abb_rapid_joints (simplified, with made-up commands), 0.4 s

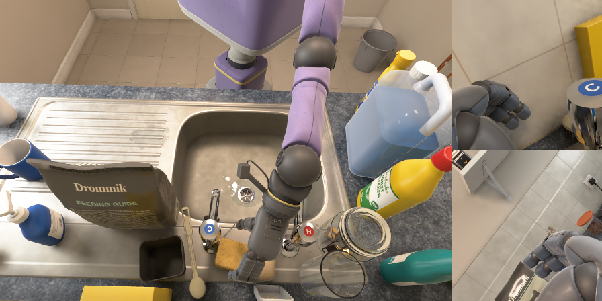R joints 13 22 -16 134 -126 47 -97, 408 -67 1285, 3 100 5, 100 -2 -8, 83, tips 17 -11 104, 26 92 107, 7 92 107. L joints 36 26 18 55 21 -49 14, 606 562 1015, 34 -20 -92, -75 -65 -13, 80, tips 17 8 105, 26 -88 106, 7 -88 106. Torso joints 509. Camera 685 590 1521, -36 -35 -86, -72 69 2
T_ROB_R: MoveAbsJ [13.5,22.1,-15.6,134.2,-126.4,47.0,-97.3], v10, fine, tool0;
T_ROB_R: g_MoveTo 82.6;
T_ROB_R: Set_thumb [16.7,-10.8,104.2];
T_ROB_R: Set_index [26.3,91.7,106.6];
T_ROB_R: Set_middle [7.2,91.7,106.6];
T_ROB_L: MoveAbsJ [36.4,26.1,18.5,55.3,20.7,-48.9,14.2], v10, fine, tool0;
T_ROB_L: g_MoveTo 79.9;
T_ROB_L: Set_thumb [17.1,7.7,104.9];
T_ROB_L: Set_index [26.3,-87.8,106.5];
T_ROB_L: Set_middle [7.2,-87.8,106.5];
Set_torso [508.7];

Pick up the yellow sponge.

T_ROB_L: MoveAbsJ [37.0,25.4,18.5,53.5,19.5,-47.1,15.4], v20, fine, tool0;
T_ROB_L: g_MoveTo 80.2;
T_ROB_L: Set_thumb [16.8,8.2,105.2];
T_ROB_L: Set_index [26.3,-88.4,106.4];
T_ROB_L: Set_middle [7.2,-88.4,106.4];
